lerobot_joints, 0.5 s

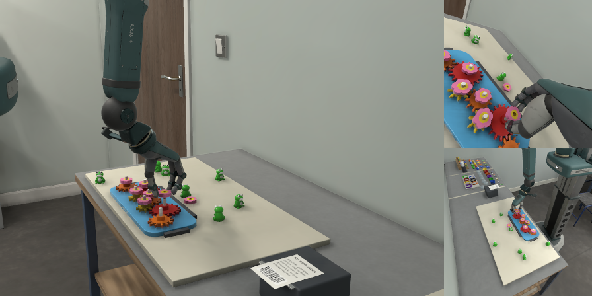R joints -19 61 126 -44 0, 455 150 86, 0 0 -100, 95 32 0, 29, tips 15 25 124, 24 68 125, 6 69 125. Torso joints 857. Base. Camera 212 -945 503, 32 91 -27, 94 -34 0
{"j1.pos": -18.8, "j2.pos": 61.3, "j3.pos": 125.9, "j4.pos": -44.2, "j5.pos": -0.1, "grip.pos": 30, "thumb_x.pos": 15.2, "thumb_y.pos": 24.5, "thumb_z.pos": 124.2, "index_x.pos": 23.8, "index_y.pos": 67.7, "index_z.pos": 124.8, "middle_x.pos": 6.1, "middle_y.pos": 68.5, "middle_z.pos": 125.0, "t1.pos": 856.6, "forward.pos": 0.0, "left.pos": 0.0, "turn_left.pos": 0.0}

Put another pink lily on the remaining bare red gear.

{"j1.pos": -18.8, "j2.pos": 63.3, "j3.pos": 124.9, "j4.pos": -45.3, "j5.pos": -0.1, "grip.pos": 14, "thumb_x.pos": 15.3, "thumb_y.pos": 32.0, "thumb_z.pos": 122.6, "index_x.pos": 23.5, "index_y.pos": 64.7, "index_z.pos": 124.1, "middle_x.pos": 5.9, "middle_y.pos": 64.4, "middle_z.pos": 123.4, "t1.pos": 856.6, "forward.pos": 0.0, "left.pos": 0.0, "turn_left.pos": 0.0}
